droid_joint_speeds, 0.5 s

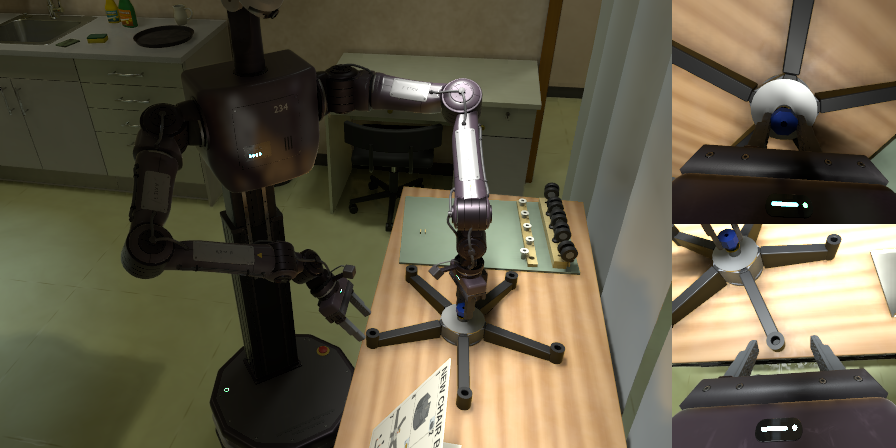R joints 63 27 -106 103 -20 -36 -95, 430 82 87, 40 50 -77, 78 -62 0, 75. L joints 91 48 -126 83 -55 4 -157, 500 332 78, 1 0 -100, -97 23 -1, 35. Torso joints 829. Base. Camera 1361 -419 1127, -74 35 -58, 45 89 -4

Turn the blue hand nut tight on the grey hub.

[0.00, 0.00, 0.00, 0.00, 0.00, 0.00, 0.00, 0.32, 0.00, 0.00, 0.00, 0.00, 0.00, 0.00, -0.01, 0.55, 0.000, 0.000, 0.000, 0.000]
